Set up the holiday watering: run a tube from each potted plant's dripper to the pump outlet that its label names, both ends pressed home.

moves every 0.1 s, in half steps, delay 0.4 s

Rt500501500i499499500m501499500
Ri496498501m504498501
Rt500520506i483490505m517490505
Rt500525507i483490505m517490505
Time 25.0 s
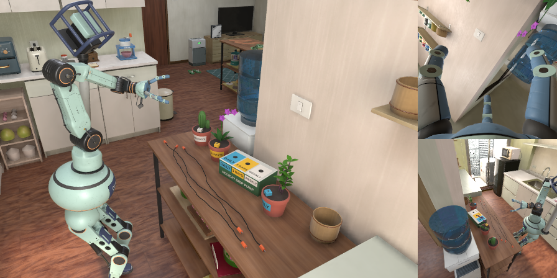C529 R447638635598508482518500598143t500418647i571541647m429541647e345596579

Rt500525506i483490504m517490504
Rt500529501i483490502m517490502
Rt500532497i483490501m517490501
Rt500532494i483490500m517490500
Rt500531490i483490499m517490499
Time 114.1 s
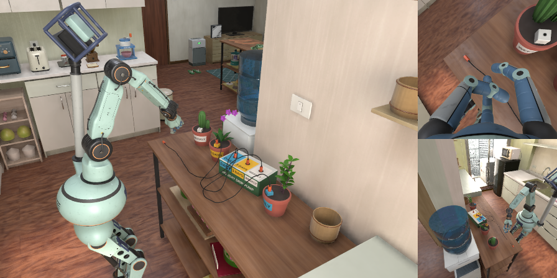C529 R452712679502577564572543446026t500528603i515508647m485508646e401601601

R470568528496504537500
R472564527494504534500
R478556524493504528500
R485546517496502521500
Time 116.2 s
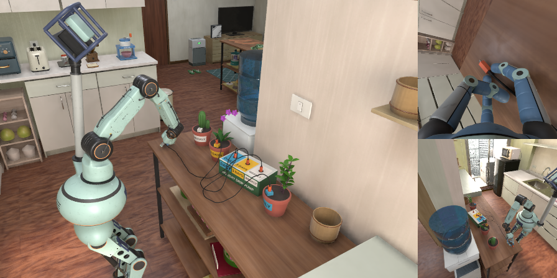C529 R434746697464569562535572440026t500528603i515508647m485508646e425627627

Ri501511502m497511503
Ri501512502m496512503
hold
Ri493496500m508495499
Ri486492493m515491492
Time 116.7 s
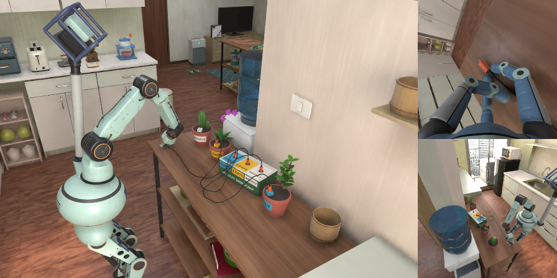C529 R434747697464569562535572440025t500528602i515508646m486507646e425628627

Ri487492492
Ri490495493m510495493
Ri491498496m509498495
Ri491500497m509500496
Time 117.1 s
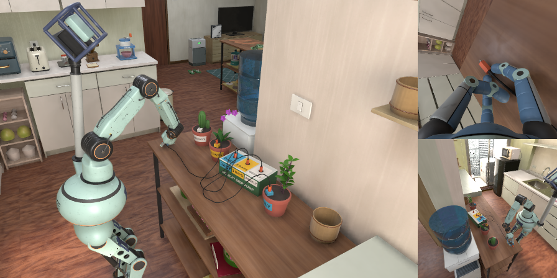C529 R434747696464569562535572440022t500528603i512507646m488507646e425627627

Rt500500498
Rt500499497m509499496
Ri491499496m510498495
Rm510497494
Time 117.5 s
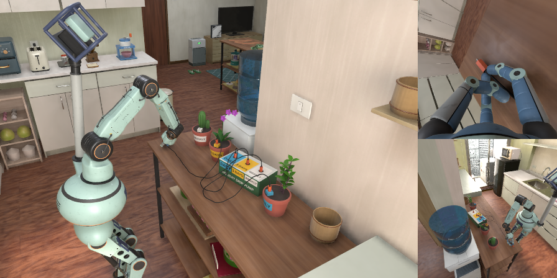C529 R434747696464569562535572440016t500528603i510502644m492501643e425628628

hold
hold
hold
R502490500503496493500
R506480499506492487500
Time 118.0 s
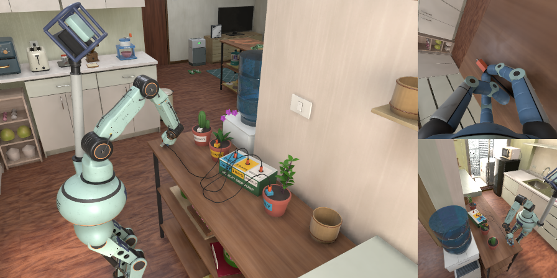C529 R434747696464569562535572440015t500527600i510503644m492502643e425628628

R512472498507488482500
R518470497508486478500
R524466496511484472500
R526466495511482470500
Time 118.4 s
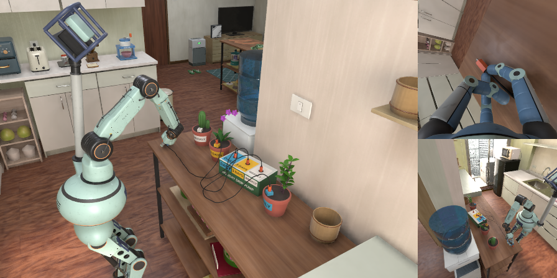C529 R434747696464570562537572441015t500527600i510502644m492501643e425627627

R528466495511482470500
R530466495513482469500
R532468494512482467500
R532468496510484468500
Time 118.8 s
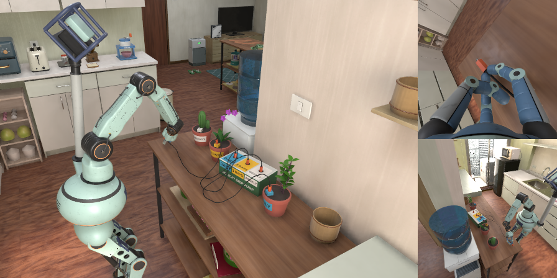C529 R438740696470571564554568450015t500527600i510502644m492501643e422622624

R532468496509484468500
R534468496509484468500
R536468496510484468500
R536468496510484468500
